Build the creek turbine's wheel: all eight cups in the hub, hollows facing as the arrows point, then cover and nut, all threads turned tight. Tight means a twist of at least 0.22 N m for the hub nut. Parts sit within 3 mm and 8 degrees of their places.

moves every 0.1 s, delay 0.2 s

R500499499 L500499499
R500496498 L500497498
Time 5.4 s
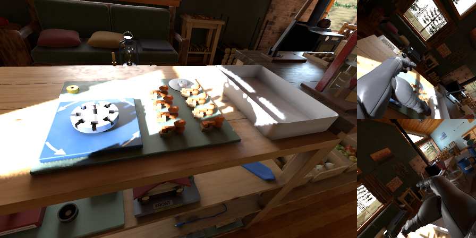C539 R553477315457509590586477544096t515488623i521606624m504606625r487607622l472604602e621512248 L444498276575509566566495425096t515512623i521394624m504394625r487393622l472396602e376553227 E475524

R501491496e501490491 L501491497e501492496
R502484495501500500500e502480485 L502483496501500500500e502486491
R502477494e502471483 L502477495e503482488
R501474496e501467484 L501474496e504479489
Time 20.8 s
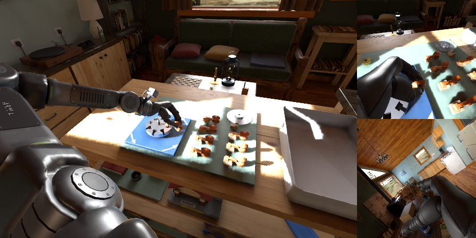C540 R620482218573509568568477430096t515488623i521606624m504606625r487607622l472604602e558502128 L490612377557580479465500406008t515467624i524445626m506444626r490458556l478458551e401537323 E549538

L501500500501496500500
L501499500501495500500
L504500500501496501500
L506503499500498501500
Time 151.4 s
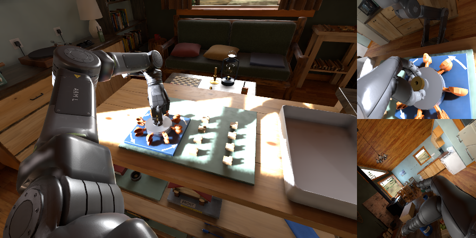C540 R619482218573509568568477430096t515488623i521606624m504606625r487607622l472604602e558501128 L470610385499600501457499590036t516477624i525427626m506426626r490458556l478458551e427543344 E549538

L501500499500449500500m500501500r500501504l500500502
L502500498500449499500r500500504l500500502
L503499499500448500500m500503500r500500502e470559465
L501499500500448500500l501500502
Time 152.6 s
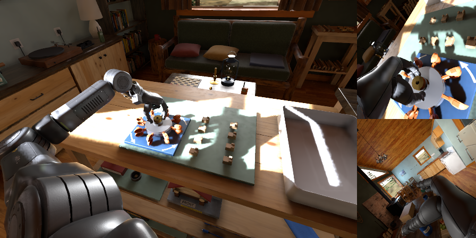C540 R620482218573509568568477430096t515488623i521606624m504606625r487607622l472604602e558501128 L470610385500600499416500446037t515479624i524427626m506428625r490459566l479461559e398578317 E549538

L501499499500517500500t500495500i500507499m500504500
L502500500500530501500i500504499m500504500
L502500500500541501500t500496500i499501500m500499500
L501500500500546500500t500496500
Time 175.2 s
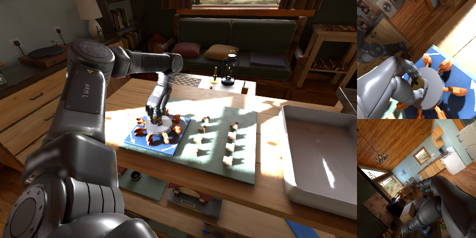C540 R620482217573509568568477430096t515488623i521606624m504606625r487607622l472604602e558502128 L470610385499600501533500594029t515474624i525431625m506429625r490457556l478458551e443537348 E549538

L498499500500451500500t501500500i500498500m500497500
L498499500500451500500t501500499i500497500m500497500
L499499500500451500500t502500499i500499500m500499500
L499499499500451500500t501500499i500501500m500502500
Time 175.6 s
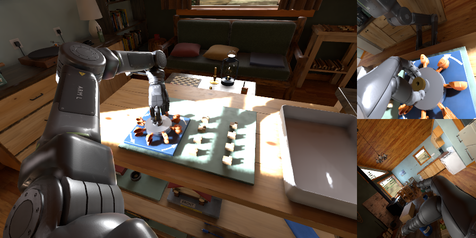C540 R619482218573509568568477430096t515488623i521606624m504606625r487607622l472604602e557501128 L469610385499600500472499596033t515476624i525429625m506426625r490457556l478458551e433540346 E549538

L499499499500452500500t500503500i499501500m500502500r500500503l500501503
L501499499500452499500
L502500499500452500500r500500503l501501503
L502500500500452500500m500502499l500500501e468564468
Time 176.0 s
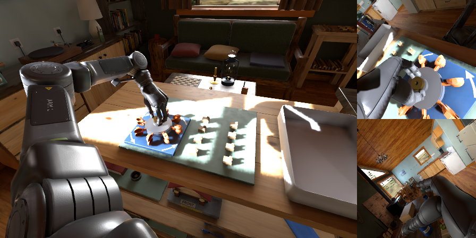C540 R619482218573509568568477430096t515488623i521606624m504606625r487607622l472604602e558501128 L469610385499600500411500546035t516478624i524429625m506427626r490457559l478459553e413552337 E549538

L501499500500455500500r500501501l501501501
L500499500500472500500
L500499500500489500500i500501500
Lr500501501
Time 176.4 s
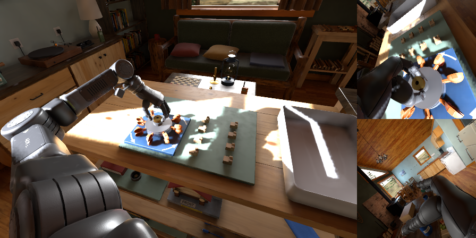C540 R620481218573509568568477430096t515488623i521606624m504606625r487607622l472604602e558501128 L469610384500600499400500498036t515478624i524428625m506427625r490458560l478460555e403572325 E549538

Lm500501500
Li500502500
hold
L501500500t500504500i500498500m500498500r500500502l500500502
Li500497500m500497500r500501503l500501503
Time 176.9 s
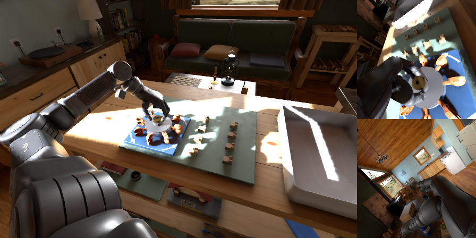C540 R619482218573509568568477430096t515488623i521606624m504606625r487607622l472604602e558501128 L469609385500600499400500496036t515478624i524428625m506427625r490459561l479460555e403573325 E549538

L502501500i500496500r500501504l500501504
hold
L503500500i499499500r500500502
hold
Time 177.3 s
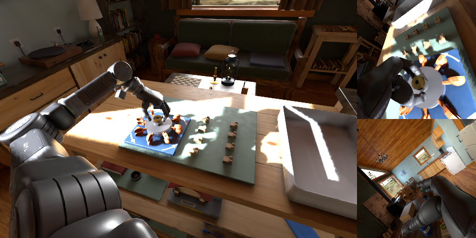C540 R619481218573509568568476430096t515488623i521606624m504606625r487607622l472604602e558501128 L469610385500600499400500496043t515482624i524424625m506424625r490460565l478461559e403573325 E549538

Lr500500501
L501499500
hold
hold
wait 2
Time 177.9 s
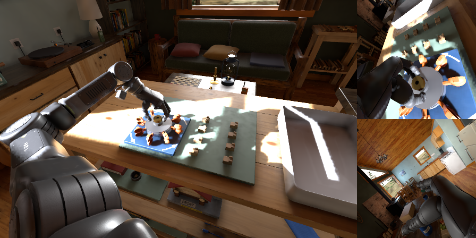C540 R620481218573509568568477430096t515488623i521606624m504606625r487607622l472604602e558501128 L470610385500600499400500496043t515482624i523424625m506424625r490460566l478461559e403573325 E549538

L502499501
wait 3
L501499500500508500500t500496500i500504500m500505500
L501499500500516500500
L502499500500520501500i500504500
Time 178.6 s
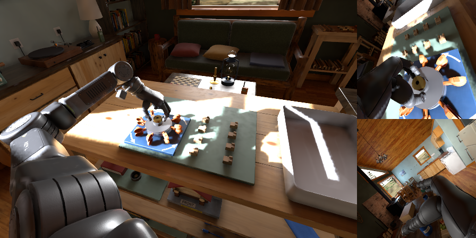C540 R620481218573509568568477430096t515488623i521606624m504606625r487607622l472604602e558501128 L470610385500600499400500500042t515482624i523425625m506425625r490460566l478461559e404572326 E549538

L502499500500521501500t500497500i500504500m500505500
L501499500500522500500t500497500i500504500m500499500
L501499500500522500500i500499500m500499500
L501499500500522500500t499497501
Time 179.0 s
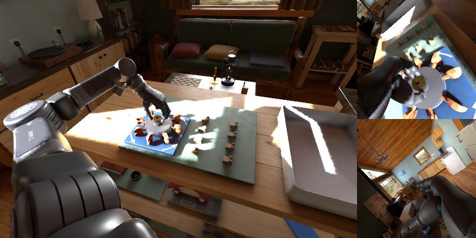C540 R620482218573509568568477430096t515488623i521606624m504606625r487607622l472604602e558501128 L470610385499600500404499527034t516478624i523428625m506429626r490460566l478461559e408562332 E549538

L501499500500522500500
L501500500500522500500t500497500e523470516
L502500500500522500500t500494500
L502499500500522500500t500499500
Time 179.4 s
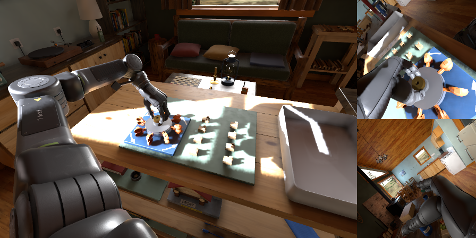C540 R619481218573509568568477430096t515488623i521606624m504606625r487607622l472604602e558501128 L470610385499600500417500556033t515475625i523427625m506428625r490460566l478461559e416548338 E549538

L502498500500522500500t501488497i500505499m500506498r500500499
L502499500500522501500t502477492i499511498m500512496r500500497l501499498
L502499500500522501500t502477492i499511498
L501499499500522500500r500500497l501499497
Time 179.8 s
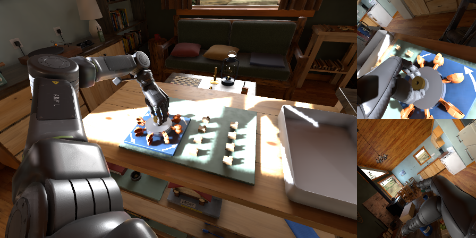C540 R619482218573509568568476430096t515488623i521606624m504606625r487607622l472604602e558501128 L470610385500600500440500580029t515472625i523428625m506428625r490460565l478461559e426541343 E549538

L501499499500522500500i499510498r500500497
L501499499500522500500t501475491i499511497m499512496l500500498
L501499499500521501500t502472490i499513497m499513496r500500497l500500498
L501499499500516501500t502470488i499514496m500514495l500500498
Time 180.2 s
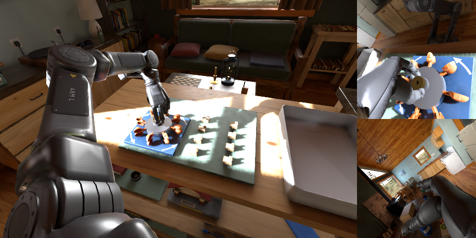C540 R619482218573509568568477430096t515488623i521606624m504606625r487607622l472604602e558501128 L470610385500600500469500595027t516472624i523429625m506429625r490460562l479460556e435539346 E549538

L501499499500510500500r500499497l500499498
L500498499500507500500l500499498
L500498499501507500500r500499498l500499498
L500499499501507501500
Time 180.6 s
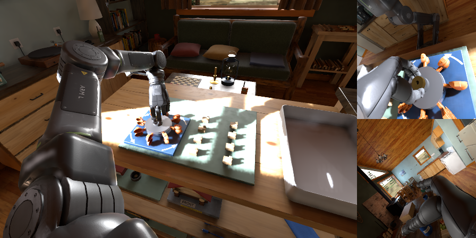C540 R619482218573509568568477430096t515488623i521606624m504606625r487607622l472604602e557501128 L470610385500600500490500599026t516471624i524430625m506430625r490460559l479460553e438539347 E549538

L500499499500507501500r499499498l500499498
L500498499500508500500
L500499499500508500500
L500499499500507500500r500498499
